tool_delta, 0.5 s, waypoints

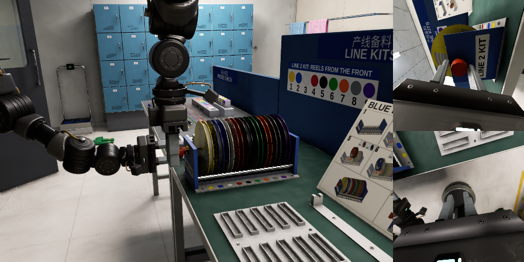R -58 236 609, -1 100 0, 24 0 -97, 24. L -63 313 867, 97 0 25, -9 94 34, 45. Base. Camera 413, -1 28 96, 100 3 0

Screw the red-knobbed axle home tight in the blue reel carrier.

R500500500 L501500500500500405500
